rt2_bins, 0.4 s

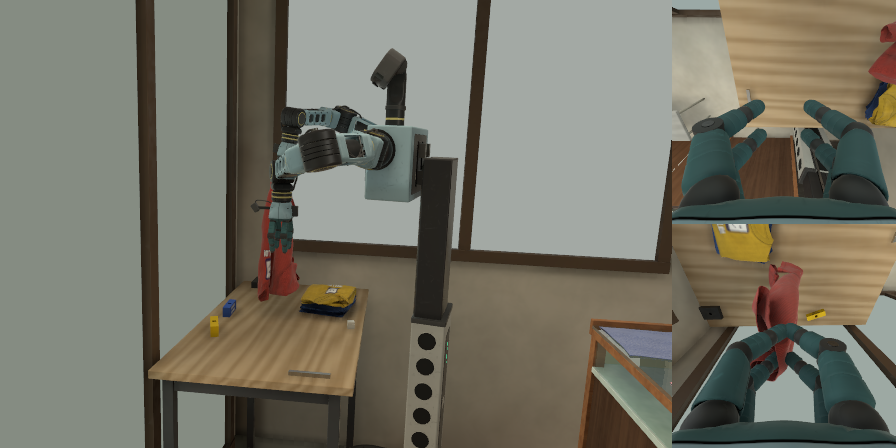R 436 5 1302, 13 3 -99, -21 98 0, 0, tips 18 -2 131, 19 7 133, -19 8 132, -19 -9 133. L 316 286 1133, 0 1 -100, 21 -98 -1, 39, tips 19 28 131, 19 -28 131, -19 -28 131, -19 28 131. Base. Camera -300 1669 1450, 30 -94 -16, -95 -31 4

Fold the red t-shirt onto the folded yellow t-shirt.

0 140 127 128 129 127 126 255 128 128 128 128 128 128 128 128 128 128 128 128 128 128 128 128 128 128 164 128 128 128 128 128 128 128 128 128 128 128 128 117 124 130
